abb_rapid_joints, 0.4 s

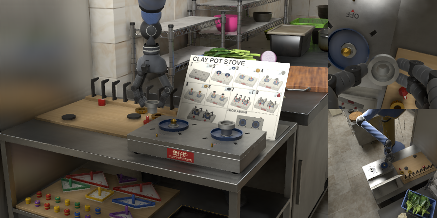R joints 66 94 -90 100 -66 -3 26, 455 -794 935, -1 0 -100, 35 94 0, 48, tips 0 -36 176, 15 34 178, -15 35 178. Torso joints 866. Base. Camera -1323 -909 1450, 96 4 -29, 4 -100 -2
MoveAbsJ [66.3,94.2,-90.3,100.1,-66.4,-2.6,25.9], vmax, fine, tool0;
g_MoveTo 47.8;
Set_thumb [0.0,-36.0,176.4];
Set_index [15.2,33.8,178.0];
Set_middle [-15.2,34.8,177.9];
Set_torso [866.2];
Set_base [0.0,0.0,0.0];

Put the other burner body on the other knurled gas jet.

MoveAbsJ [70.6,97.8,-96.0,94.8,-64.8,0.0,23.4], vmax, fine, tool0;
g_MoveTo 33.2;
Set_thumb [0.0,-16.1,171.2];
Set_index [15.2,17.4,174.1];
Set_middle [-15.2,19.2,173.9];
Set_torso [867.7];
